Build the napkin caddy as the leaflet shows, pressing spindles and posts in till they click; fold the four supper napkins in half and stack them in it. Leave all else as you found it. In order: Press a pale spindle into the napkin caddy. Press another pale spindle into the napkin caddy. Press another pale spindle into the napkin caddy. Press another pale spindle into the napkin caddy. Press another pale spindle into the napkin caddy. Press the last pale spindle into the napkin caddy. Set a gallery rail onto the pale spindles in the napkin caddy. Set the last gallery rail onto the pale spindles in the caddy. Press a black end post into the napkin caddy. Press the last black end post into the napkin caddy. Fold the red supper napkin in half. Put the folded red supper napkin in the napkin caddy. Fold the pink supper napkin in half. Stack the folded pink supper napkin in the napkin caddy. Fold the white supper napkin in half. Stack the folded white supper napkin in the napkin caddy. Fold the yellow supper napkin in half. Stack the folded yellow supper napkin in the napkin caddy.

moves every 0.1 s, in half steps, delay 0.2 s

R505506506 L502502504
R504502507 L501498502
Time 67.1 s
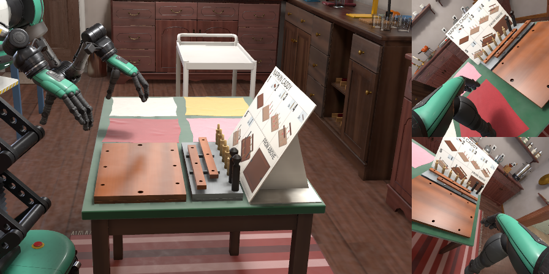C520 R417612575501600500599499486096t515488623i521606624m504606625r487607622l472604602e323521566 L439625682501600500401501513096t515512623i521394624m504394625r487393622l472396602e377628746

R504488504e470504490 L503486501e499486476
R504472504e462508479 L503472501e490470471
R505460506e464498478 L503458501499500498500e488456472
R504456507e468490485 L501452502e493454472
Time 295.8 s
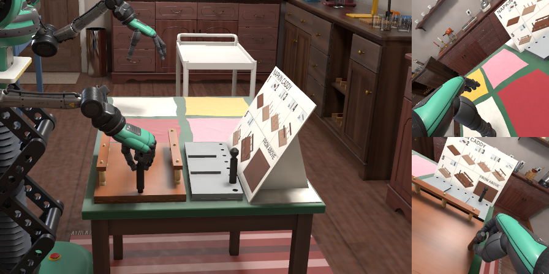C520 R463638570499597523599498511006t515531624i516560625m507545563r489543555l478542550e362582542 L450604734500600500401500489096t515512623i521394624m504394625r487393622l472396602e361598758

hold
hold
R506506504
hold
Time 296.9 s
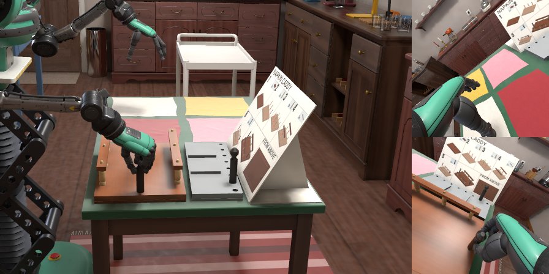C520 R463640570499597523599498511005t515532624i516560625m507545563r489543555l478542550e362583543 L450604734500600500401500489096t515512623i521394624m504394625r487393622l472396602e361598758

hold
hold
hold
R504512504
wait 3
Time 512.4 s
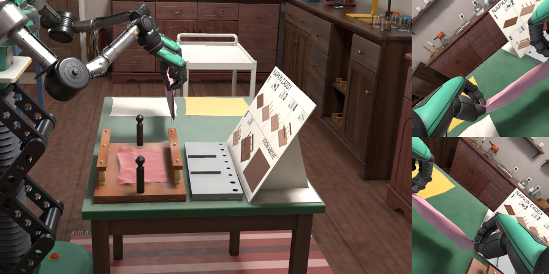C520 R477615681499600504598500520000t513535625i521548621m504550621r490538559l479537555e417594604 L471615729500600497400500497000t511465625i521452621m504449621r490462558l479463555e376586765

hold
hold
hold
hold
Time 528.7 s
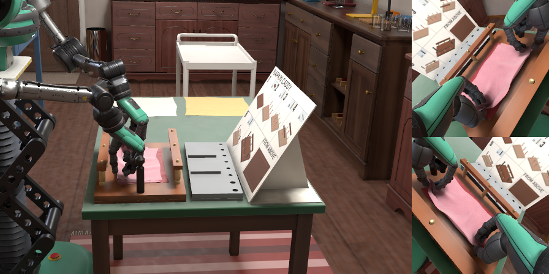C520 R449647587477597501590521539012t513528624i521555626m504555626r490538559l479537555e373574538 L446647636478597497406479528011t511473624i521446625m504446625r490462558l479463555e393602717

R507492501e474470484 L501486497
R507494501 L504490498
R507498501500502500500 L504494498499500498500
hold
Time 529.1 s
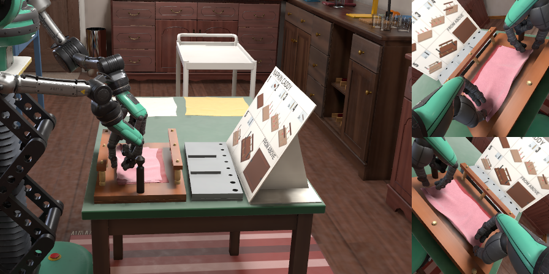C520 R448643588478598500590520540012t513528624i521555626m504555626r490538559l479537555e372571536 L445644636478597497406479528011t511473624i521446625m504446625r490462558l479463555e393602718

hold
R508508503500500500500
hold
R509506504 L502502499
R509494504 L502490499502500499500
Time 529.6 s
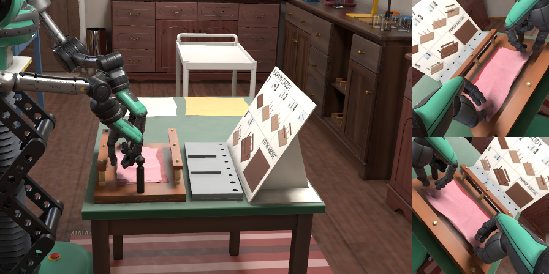C520 R448642587479598500590520539012t513528624i521555626m504555626r490538559l479537555e372570536 L445642635479598496406480528011t511473624i521446625m504446625r490462558l479463555e393602718

R510478506501500497500e470474489 L504476498
R511462508502498495500e465474489 L504458498501500497500
R510448511502496495500 L502444499500500496500
R509438513503496496500e461474489 L503434501501500493500e512492505
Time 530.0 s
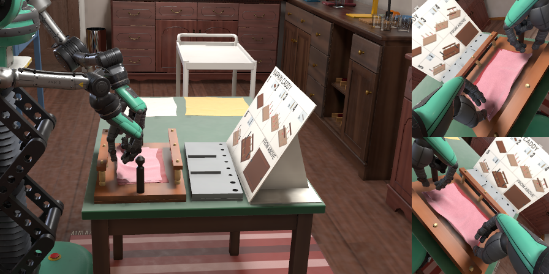C520 R448638588480598500590518540012t513528624i521555626m504555626r490538559l479537555e372569535 L445638635479598497406481528011t511473624i521446625m504446625r490462558l479463555e394602718

R510432515500496496500e459482494 L504430503501498493500
R514444529500498496500e468498498 L505442518502496495500
R517462547501502497500e487504500 L509458536503494496500
R525480571503504496500e504518504 L513476556501492497500
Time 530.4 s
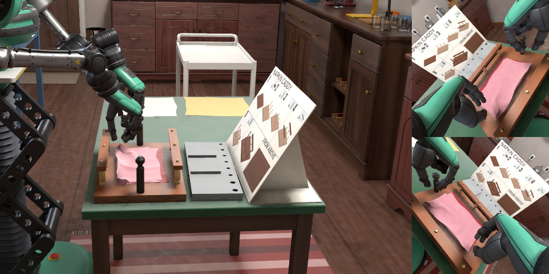C520 R449622589485599500590513541012t513528624i521555626m504555626r490538559l479537555e371558532 L445622637485599497404487526011t511473624i521446625m504446625r490462558l479463555e397599719

R530490572497506495500e513532509 L516490568501490497500
R530498568502508495500e518522509 L514500558501490497500
R526502552505508497500e519488502 L509502540502492499500
R522502538502506499500e508492498 L509500531502494499500
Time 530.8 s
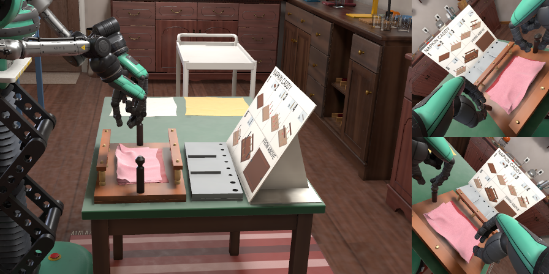C520 R452618601489599500592511537012t513528624i521555626m504555626r490538559l479537555e379560533 L448618650488599496402489519011t511473624i521446625m504446625r490462558l479463555e396599728

R519504533502506499500e499506503 L508500529502496499500
R518504536502508499500 L509502536502494499500
R519500551499508498500 L514500554501490497500
R519500569498508496500 L514500571500488496500
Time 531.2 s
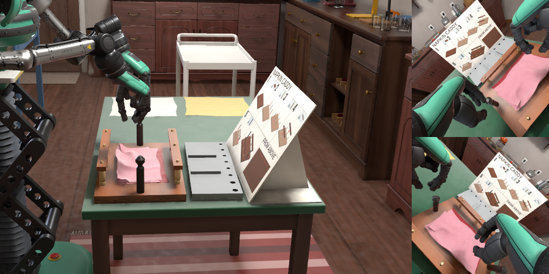C520 R453617608489599502593510535012t513528624i521555626m504555626r490538559l479537555e382567536 L448617656489599497402490515011t511473624i521446625m504446625r490462558l479463555e394598731

R517500577500508496500 L511500580501490497500
R511500580501508497500 L509502580501490497500
R505502580501508497500 L504504579501492497500
R499504581501508497500 L498506580502492499500
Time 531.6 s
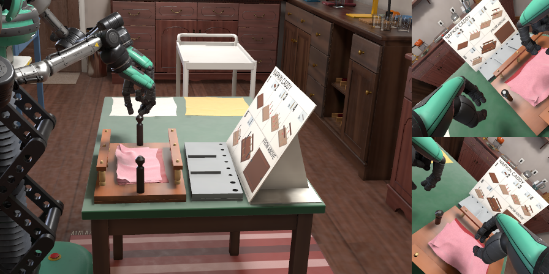C520 R456617622491600502595508529012t513528624i521555626m504555626r490538559l479537555e389581546 L450616671492600496401493507011t511473624i521446625m504446625r490462558l479463555e389598741

R497504582501508497500 L496508581502492499500
R497506582499506498500 L496508581500494500500
R497508582499506498500 L496506581500494500500e443470569
R496506581499508498500 L498506580502492499500e445462568
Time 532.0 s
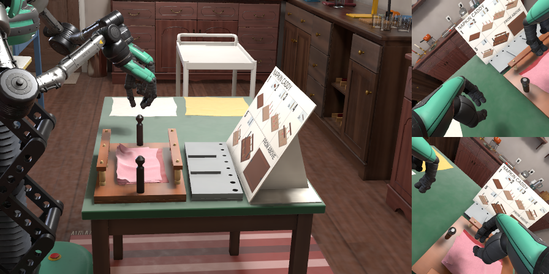C520 R455617640493600503597506524012t513528624i521555626m504555626r490538559l479537555e397592560 L450617689494600496400494501011t511473624i521446625m504446625r490462558l479463555e381595753

R496506581499508498500 L498508580502492499500e439458565
R497506582501506497500 L496506581500494500500
R494508581501506497500 L497506582500494500500
R493506580499506498500 L498506580501492497500
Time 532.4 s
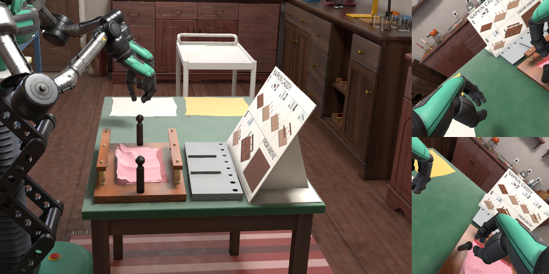C520 R454618657494600503598505518012t513528624i521555626m504555626r490538559l479537555e403598576 L448618706495600496400495496011t511473624i521446625m504446625r490462558l479463555e371589765

R497506573500506500500e512508559 L500506574501492497500
R498506566502506499500 L501504564500494500500
R499506552 L503504550500494500500
R500504536499502498500 L505504536
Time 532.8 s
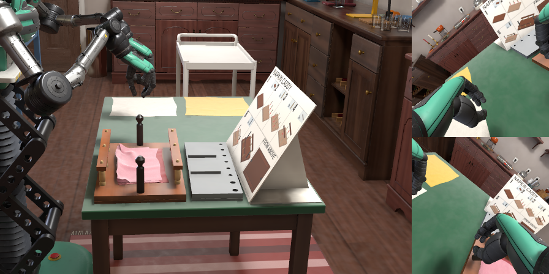C520 R452619675495600504599504513012t513528624i521555626m504555626r490538559l479537555e408601595 L446619724496600496401496491011t511473624i521446625m504446625r490462558l479463555e360578775

R502504517 L505504520
hold
hold
hold
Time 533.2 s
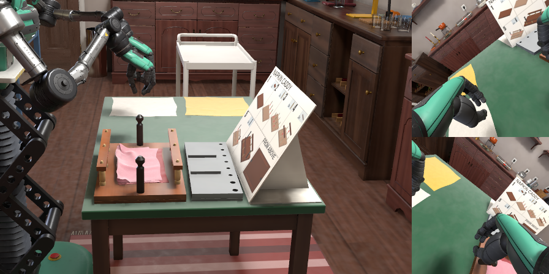C520 R451619680496600503599504511012t513528624i521555626m504555626r490538559l479537555e408601599 L446619729496600496401496490011t511473624i521446625m504446625r490462558l479463555e358574777

hold
hold
R504504503 L507504505
hold
hold
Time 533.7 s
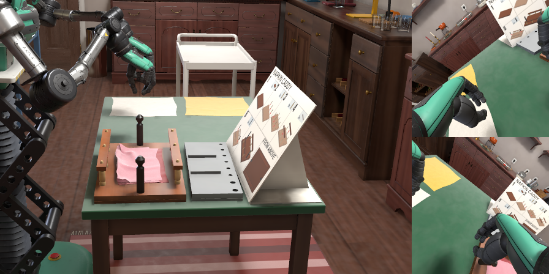C520 R451619680496600504599504512012t513528624i521555626m504555626r490538559l479537555e408601599 L446619729496600496401496489011t511473624i521446625m504446625r490462558l479463555e358574777

hold
B500502500
B500508500
B500516500
R504504507500500500500 B500524500
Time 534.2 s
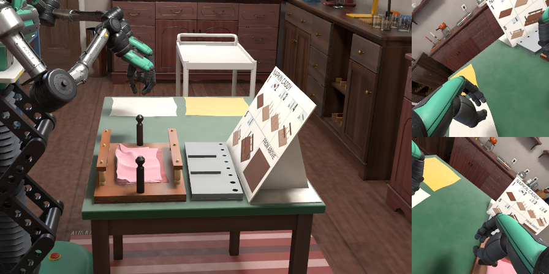C520 R451619680496600504599504512012t513528624i521555626m504555626r490538559l479537555e408601600 L446619730496600496401496489011t511473624i521446625m504446625r490462558l479463555e357574779

B500531500
B500537500
B500542500
B500546500
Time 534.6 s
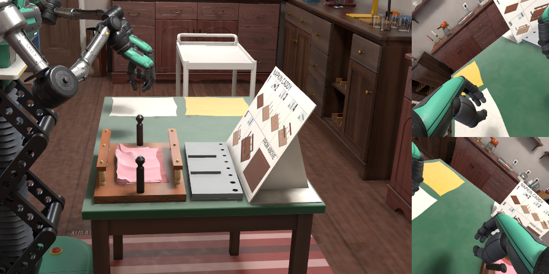C520 R450619692496600504599504512012t513528624i521555626m504555626r490538559l479537555e407601609 L444619741496600496401496489011t511473624i521446625m504446625r490462558l479463555e356574787

B500549500
B500551500
B500552501
B500551501
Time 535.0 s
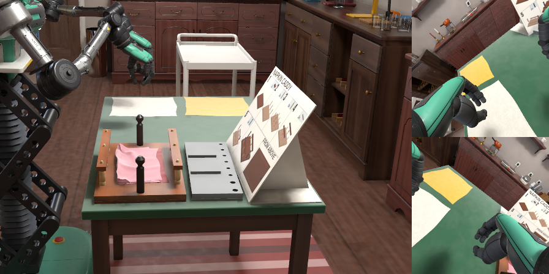C520 R447619715496600504599504512012t513528624i521555626m504555626r490538559l479537555e404601634 L442619764496600496401496489011t511473624i521446625m504446625r490462558l479463555e353574812

L505502502 B500548500
B500545500
B500541500
B500535500
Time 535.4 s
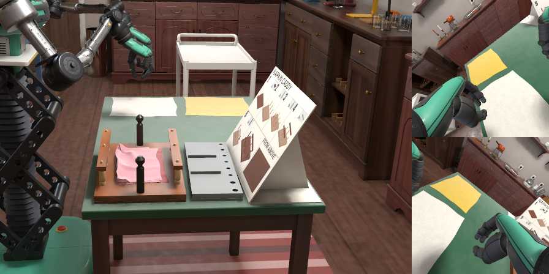C520 R445619734496600504599504512012t513528624i521555626m504555626r490538559l479537555e402601650 L439619783496600496401496489011t511473624i521446625m504446625r490462558l479463555e351574829

B500528500
B500521500
B500514500
hold
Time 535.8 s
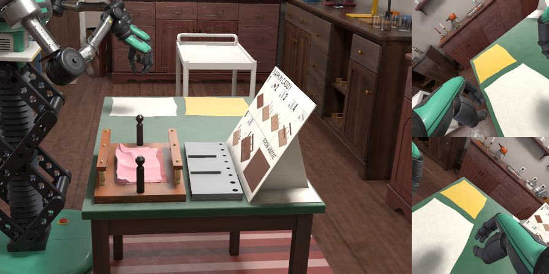C520 R443619748496600504599504512012t513528624i521555626m504555626r490538559l479537555e400601665 L437619797496600495401496489011t511473624i521446625m504446625r490462558l479463555e349574844

hold
hold
hold
hold
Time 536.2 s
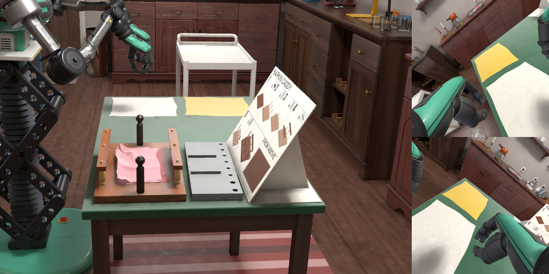C520 R443619750496600504599504512012t513528624i521555626m504555626r490538559l479537555e400601669 L437619799496600496401496489011t511473624i521446625m504446625r490462558l479463555e349574847

hold
R503502501t499494500i499507500m500508499 L507504501
hold
Rt499495500i500507500m500512502
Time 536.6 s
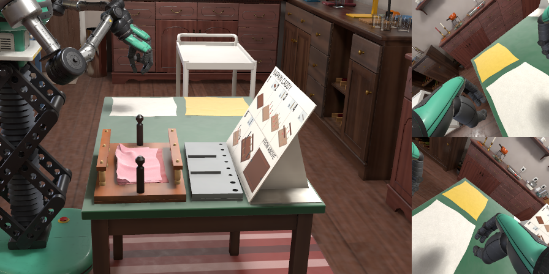C520 R443619750496600504599504512013t513528624i521555626m504556625r490538559l479537555e400601669 L437619799496600496401496489011t511473624i521446625m504446625r490462558l479463555e349574847

Ri500507500m500516505
Ri500507500m500516504
Ri500508500m500516503
Ri501509500m500517501
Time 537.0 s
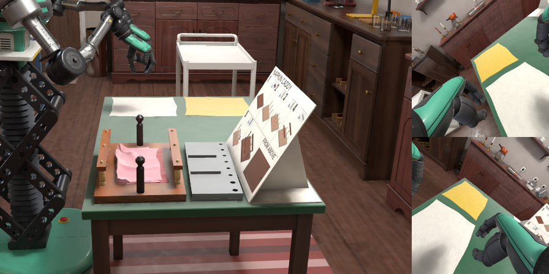C520 R443619750496600504599504512034t512522624i520566626m504576629r490538559l479537555e400601669 L437619799496600496401496489011t511473624i521446625m504446625r490462558l479463555e349574847

Ri501508500m500517500
Rm500517499
Ri500502500m500517498
Rm500517497
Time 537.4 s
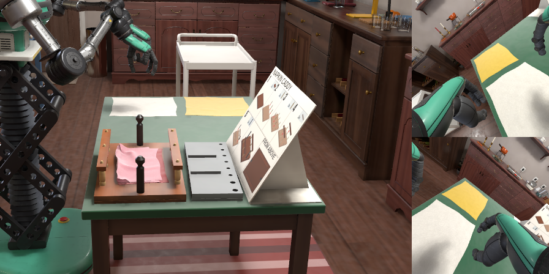C520 R443619750496600504599504512048t512521624i521576626m504594630r490538559l479537555e400601669 L437619799496600496401496489011t511473624i521446625m504446625r490462558l479463555e349574847

Rm500517496
Rm500516495 Lt499506500i500493500m500492500
Rm500514494
Rm500511494 Lt499504500i500493500m501491500
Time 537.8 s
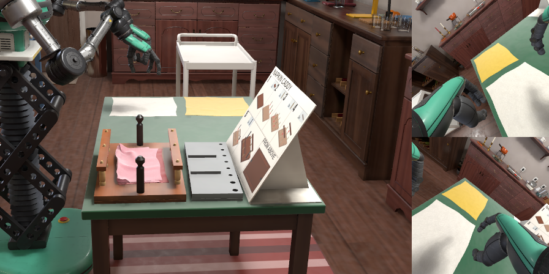C520 R443619750496600504599504512060t512521624i521577626m504617626r490538559l479537555e400601669 L437619799496600496401496489012t511473624i521446625m504446625r490462558l479463555e349574847

Rm500508495 Li500493500m501484505
Li500492500m500484504
Li500491500m500484503
Li500490500m500483502
